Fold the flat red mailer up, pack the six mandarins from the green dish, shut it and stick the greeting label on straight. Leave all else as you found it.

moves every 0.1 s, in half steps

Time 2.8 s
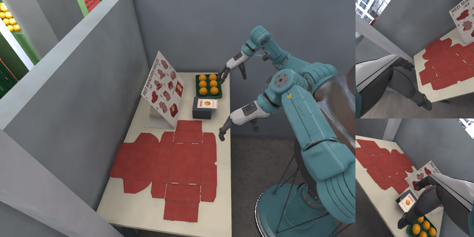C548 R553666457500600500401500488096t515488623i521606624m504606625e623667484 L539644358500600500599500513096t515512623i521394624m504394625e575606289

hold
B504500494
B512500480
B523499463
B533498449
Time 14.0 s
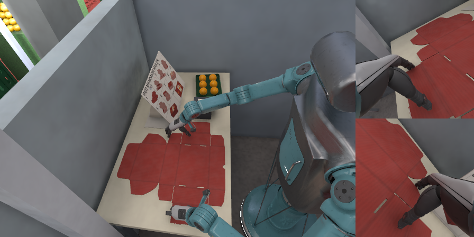C548 R482735428510599506401509512096t515488623i521607624m504606625e567686450 L488733324512595530599491488096t515512623i521394624m505389624e562695264

R575502475e549528529 L573508473m497510502
R579502474500502498500i500498501e549526527 L577510472499502494500m497509502
R581502474500504498500m500500501 L576510470499504494500m498509502
R579502474m500501500 L576510470
R579502474499502496500 L577510472499502492500
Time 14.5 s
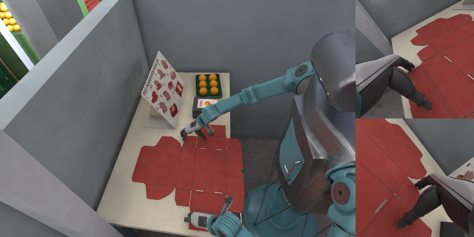C548 R503735421510599506401509514096t515488623i521606624m504606625e581693457 L506733317513595529599491485096t515512623i521394624m504394625e576692251

R571502477499502496500 L571510475
R560502481 L561510477
R546502483 L548510481
R536502486 L538510486
R517478493i500498501 L523486490
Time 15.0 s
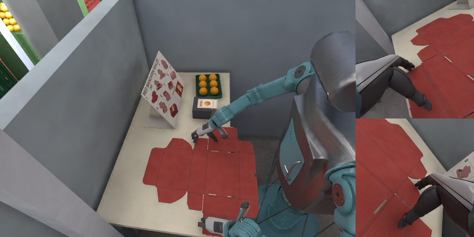C548 R517734417511599506402510515096t515488623i521606624m504607625e589697459 L519733313514595529598490485096t515512623i521394624m504395626e587687242

R496440499 L503448495m498506501
R488436500i500499500e468478505 L490438501m499501500
R492468501i500502499 L494468501m501496499
Ri500503499 Lm501495499
R500500500 Lm501496499
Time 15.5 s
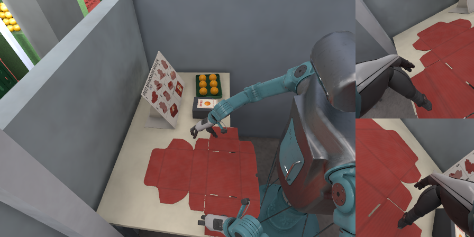C548 R515725417511599506402510515096t515488623i521602625m504607625e585694460 L518724312516594529598488485096t515512623i521394624m503396626e583684240

hold
hold
B498500500
B489500500
B474500499
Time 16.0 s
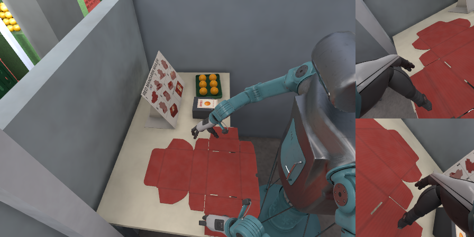C548 R518725416512599505402511515096t515488623i521606624m504607625e586694459 L521725312516594529598487485096t515512623i521394624m504394625e585684240

B460501498
B453501498
B453501498
B461501498
B475501499
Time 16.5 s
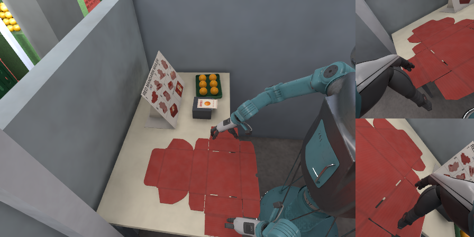C548 R541724413511599505402510515096t515488623i521606624m504607625e610694456 L543724309516594529598488484096t515512623i521394624m504394625e608684236

B491500500
hold
hold
hold
hold
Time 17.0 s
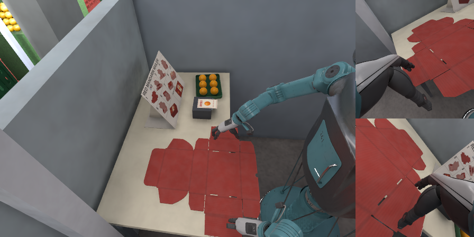C548 R543725413511599505402510516096t515488623i521606624m504607625e612694456 L545724309516594529598488484096t515512623i521394624m504394625e610684236

hold
R501500496500496500500 L494500501502498498500t500499500m500501500
R514502475500472502500 L466498503517492491500t500494501i500506501m500507500
R527504453499446504500 L434494504534484486500t500489501i500511501m500512500
R534506444499434504500 L418490505542480483500t500485501i500512501m500513500
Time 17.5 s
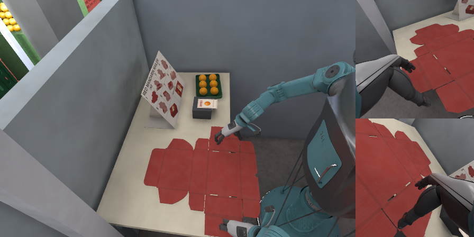C548 R546725406507599508401508489096t515488623i521606624m504607625e614693457 L536723310520587545598483490085t515504624i521403626m504403625e607686238

R535506442499432504500 L418492505544478481500t500495501i500503500m501500500
R535506442497432505500 L420494507542478481500t500489501i500506501m500503500
R533506442497432505500 L420494507542478483500t500497500i500501500m500503500
R533506442497432505500 L420494509542478483500t500498499i500503499m500505500
R534504444497432505500 L420496509542478481500t500501499i500501499m500504500
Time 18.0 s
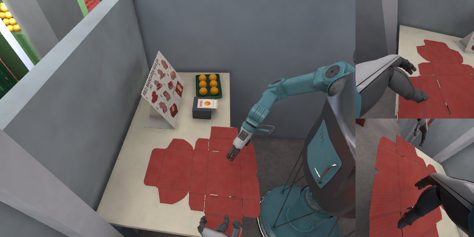C548 R555727390497600508427503432096t515488623i521606624m504607625e616692461 L514720313521557579594467499071t515495624i521409625m504409625e597692250

R534504444499432504500 L420496509542478481500t500499500i500501500m500501500
R534506444499432504500 L422496506540478484500t500484500i500509501m500506500
R533506442497432505500 L422498508540478484500t499500500i500502500m500501500
R530508447496436503500 L423498510542478481500t500503500
R517530467498460502500 L423498510542478481500
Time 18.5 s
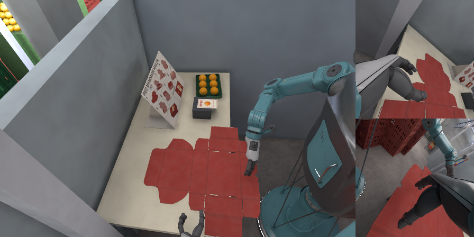C548 R563729376490599502479500402096t515488623i521606624m504607625e610689459 L492718316511518598587451500066t515493625i521412625m504412625e583693266

R506550489 L425500512538478482500
R502550500 L446512517528484485500
R500536502500500500500 L469526523517490491500
R500530500 L489540530508494497500
R500528500 L501542532
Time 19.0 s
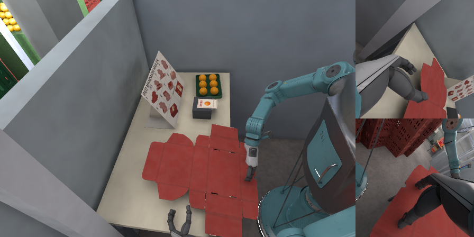C548 R564740375489599502482500402096t515488623i521606624m504607625e612692457 L482723323501498600582443498068t515494625i521412625m504411625e570687280

R500520500 L504528528
Rm501499501 L504512528
L507504543
L510500561
R500500502 L511500571
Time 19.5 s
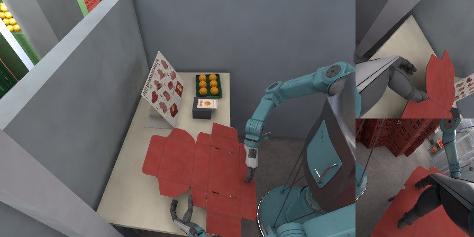C548 R564741375489599502482500402096t515488623i521606624m504607625e613693456 L484725335501499600582443498068t515494625i521412625m504411625e573691285

Rm500499500 L509500571
L511500571
L510500565
L507500541
Rm499498501 L503500516
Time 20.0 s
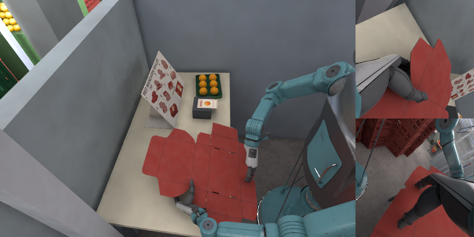C548 R564741375489599502482500402096t515488623i521606624m505607625e613693456 L486725350501499600582443498068t515494625i521412625m504411625e576695292

hold
hold
Rm499497500
hold
L498500498
hold
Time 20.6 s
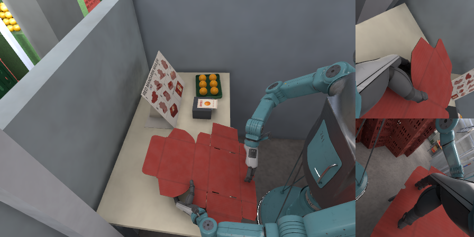C548 R564741375489599502482500402096t515488623i521606624m504606625e613693456 L486725350501499600582443498068t515494625i521412625m504411625e576695292

Rm500499500
hold
hold
R500480500
R500458500
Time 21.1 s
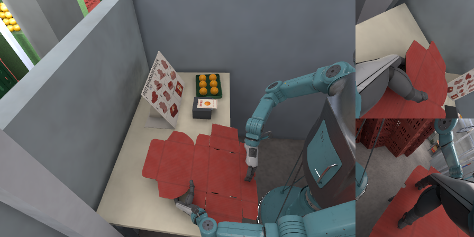C548 R564738375489599502482500402096t515488623i521606624m504605625e612693457 L486725350501499600582443498068t515494625i521411625m504411625e576695292

R502440500501500508500
R496436501503500516500m500501500 L500500500
R463458510506500525500
R428486519507500533500
R413498524506500540500
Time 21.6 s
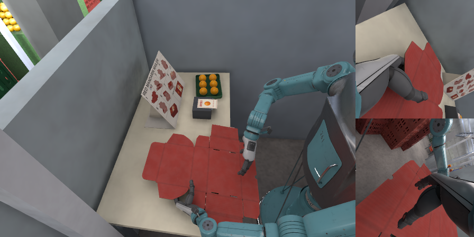C548 R553728378468595506482500402096t515488623i521606624m504606625e610689459 L486725350501498600582443498068t515494625i521411625m504411625e576695292

R411500524507500541500
R411502526508500539500
R417506523508500537500
R448520514504500524500
R483536505502500510500
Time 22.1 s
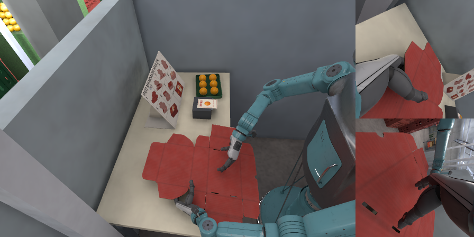C548 R533730384443581511481500402096t515488623i521606624m504606625e609690457 L486725350501498600582443498068t515494625i521411625m504411625e576695292

R500544500
R502544500
R502538500
R502536502i503500500
R502530502i503499500
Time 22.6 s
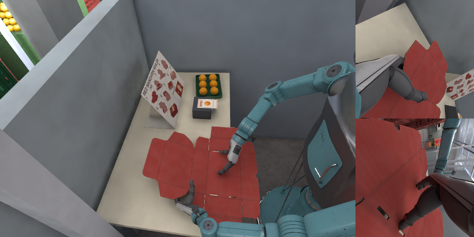C548 R533736383440580509482498402096t512487622i516605624m504606625e611692456 L486725350501498600582443498068t515494625i521410625m504411625e576695292

Li501501501
Rt505502501i505501500 Li501502501
Ri507502500
Rt506503502
Rt507503502i508502500 L498498500
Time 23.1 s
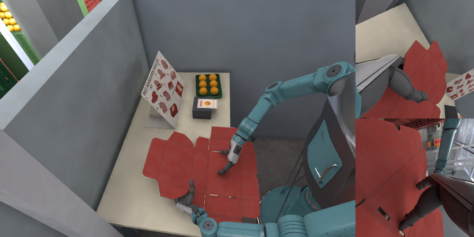C548 R533737383440580509482497402096t512487622i516606624m504606625e612693456 L486725350501498600582443498068t515494625i521410626m504411625e576695292

Rt508503502i509501500 L504480497499506508500i501503500
Ri510501500 L513460494499512516500
R501528504t508503501 L525448492499516522500
Rt508503502i510500501 L537444490498516527500i500502500e526518461
Ri511499501 L548446486496516529500
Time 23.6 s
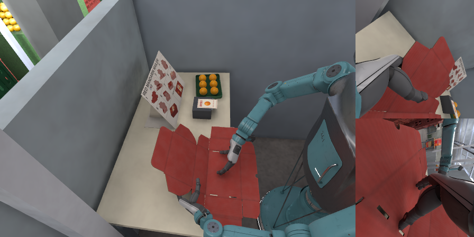C548 R533736383440579509482497402096t514487623i518606624m504606625e612693456 L494713348512501599591459489068t515494625i521412626m504411625e580698286

Rt508503502 L559450487497514531500
Rt508504502i511499501 L567458487495510531500
Ri512499501 L575466488493506532500
Rt508504502 L579476487493506532500i500502499
Rt508505502 L581488487491504530500
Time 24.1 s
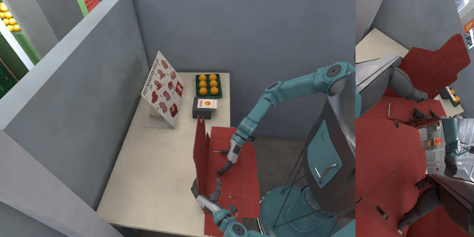C548 R532736383440579509481497402096t515487623i520606624m504606625e611693456 L514704344517513598598486485068t515494625i521412625m504411625e596705274

L581500487489504530500
Ri511499500 L579508487487502530500m500501500
L565516492486502527500
Rt507506502 L552520494487500520500i500499501m500503500
Ri511499500 L545522493489500518500
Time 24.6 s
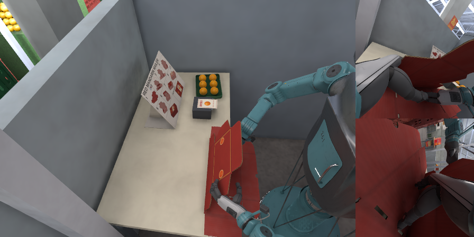C548 R532736383440579509481497402096t515486622i521605624m504606625e611693456 L532708341512529595599508485069t515494625i521412625m504409625e615709266

L543522493491500518500m500504500
Rt507507502i511499500 L526514496494500511500
L502504500500502500500m500504500
Rt507508502 L460488506510502484500m500504500
Rt507508503 L427476512516502471500
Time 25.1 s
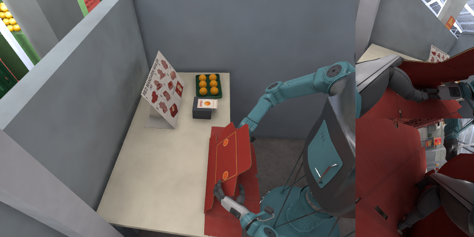C548 R532736383440579510481497402096t515486622i521605624m504606625e611693456 L534709341512530595598510484067t515494625i521412626m504412625e618709266

Rt507509503 L409478514519500465500i500499500
L407486513517500465500
Rt507509503 L407496513515498467500
Ri511499500 L412506510506498473500m500499500
Rt507509503 L438522490481500493500m500498500
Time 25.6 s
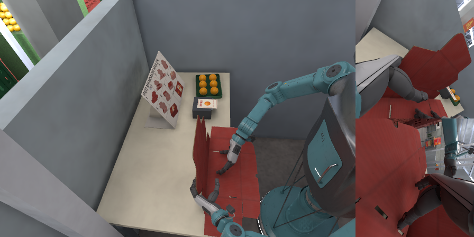C548 R532736383440579509481497402096t515487623i521606624m504606625e611693456 L509706344519514597597482483067t515494625i521411626m504413625e594705274

Rt507509503 L463534471456502517500
L476540461446504529500
Rt507509503 L478542463444504529500
L484548466451504526500
L497554468463504520500
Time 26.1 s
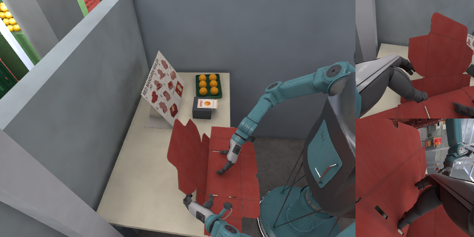C548 R532736383440579509480497402096t516487623i521606624m504606625e611693456 L503717335514556581599497485068t515494625i521411626m504412625e588698268

Rt506510503 L514562473480502511500
L529562479492500503500
Ri511500499 L546532487
Ri510500499 L564504494i498507501
L566492508499500496500i497513502
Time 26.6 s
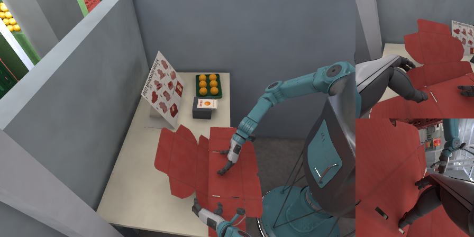C548 R533736383440580508482496402096t514489623i524607624m504606625e612692456 L512725329510564576599503485076t515494625i524398624m504409625e597701262

Rt508508502i508499499 L562496521499500494500i496518502
Ri507499499 L556504534499500492500i496521502m501504500
Rt508508502i507500499 L545506539499498492500i496522501
Rt509507502 L520492525
Ri506500499 L504498512502498498500m500499500
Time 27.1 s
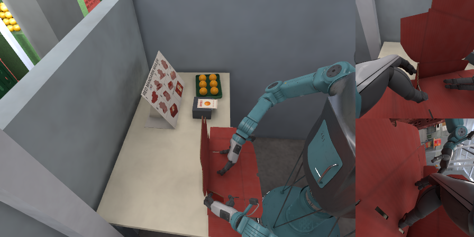C548 R533736383440580508482497402096t514489623i523608623m504606625e611692456 L524723335508565576599501489065t515495625i519418625m504412625e606704260

Ri506500499 L481512507510486498500i501504500m500499500
L461526510518470499500i501501500
L452532514522462501500i501498500
Rt510507502i506501499 L448530514522462501500i502496501
Rt510506502 L450528516516474499500i502496501
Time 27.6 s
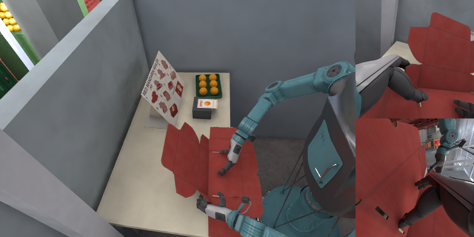C548 R533736383440580508482497402096t514489623i523608623m504606625e611692456 L513729339486551585599500516066t515495625i521417626m504411625e610710272

Ri505501499 L450522518510484500500i502496500
Ri505501499 L450518518506494499500i500496500
Ri505501499 L455514521502502500500
Rt511505502i505501499 L471510523500512500500
Ri505501499 L492506526500520500500
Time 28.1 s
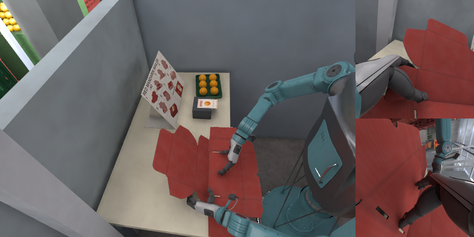C548 R533736383440580508483497402096t514489623i522608623m504606625e611692456 L503732345488548587599500514068t515495625i521412626m504411625e601709279

Ri505501499 L500504524500522500500
Rt512504502i505502499 L503502522498524500500
L516498514497526505500
L533492505498526512500
Rt512504501i506502498 L541490504496530529500i501499499
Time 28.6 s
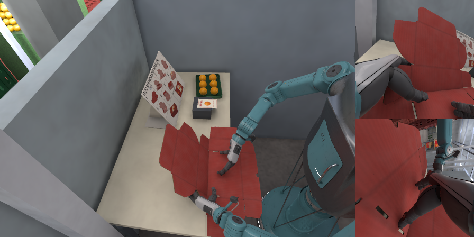C548 R533736383440580509483498402096t515489623i521607623m504606625e611692456 L508731347503550587600505494068t515495625i521412626m504411625e595705273

L540494508497530543500
Ri507503498 L533500507502520548500
L529506505505510542500
L517516503502504526500
Ri508504498 L505524505
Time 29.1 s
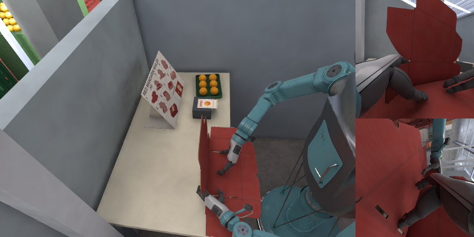C548 R532736383440579510482498402096t515488623i520607623m504606625e611692456 L516732348498550587590539480068t517494625i521410625m504411625e604709276

L501532504
L500538502t497502500i501501501
Rt511504501i508504498 L501542504t492504500i500502501
L501544506498500500500t489507500
L503540508t483509499i499501500
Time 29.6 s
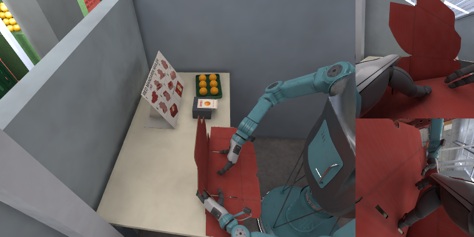C548 R533736383440579510482498402096t515488623i520607623m504606625e611692456 L515736347499549587590538480061t532487624i521412626m504411625e603710279

Ri509504498 Lt480512500
Ri509504498 Lt477514500
Ri509504498 Lt475516499
Rt511503501 Lt472517498
Lt470518498
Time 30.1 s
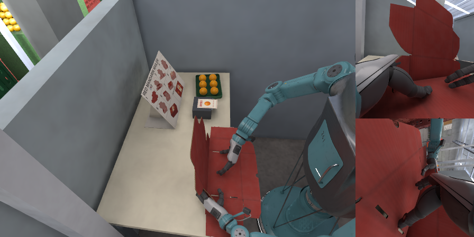C548 R532736383440579510482498402096t515488623i521608623m504606625e611692456 L515736347500548588590538480062t532489623i521412625m504411625e603710279

Ri509504497 Lt467518497
Rt511503500 Lt464518496
Ri510505497 L507530509496500511500t462519495i501500500
Ri510505497 L507528507495500521500t462518495
L507528507496500527500t470513498
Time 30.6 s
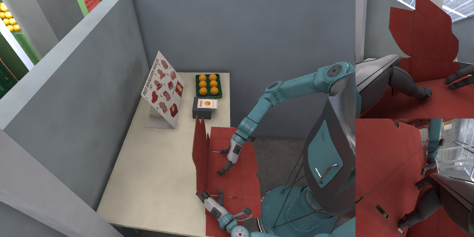C548 R532736384440579510481498402096t515488622i521608623m504606625e611692456 L515735347497546588588544480065t530491624i521411625m504411625e603710281

Rt510504500i510504497 L507528507496498529500t482503500i500503500m500502499
Rt508503500 L507530507496498525500t485496500i500507500m500503499
Rt505504500 Lt485494500i500508500m500504499
Rt502504501 Lt483500501i500504500m500502500
Rt504503501 Lt483500501i500507500m500506500
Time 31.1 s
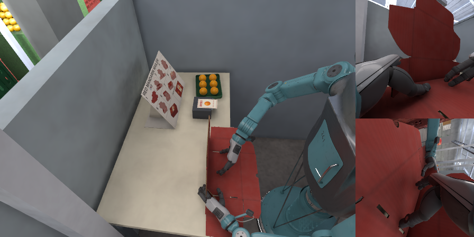C548 R532736384440579509481497402096t513489622i521608623m504606625e611692456 L516735347491546588582553481051t532482623i520416625m504415624e605712284

Rt506503501 Lt483503501i500505500m500505501
Rt505503501 Lt483504501i501504500
Ri510503498 Lt483506501i501501500m500500501
R504520499t503510503i503494501m500494500 Lt483507501m500499500
R504502499t502515503i501487502m500489500
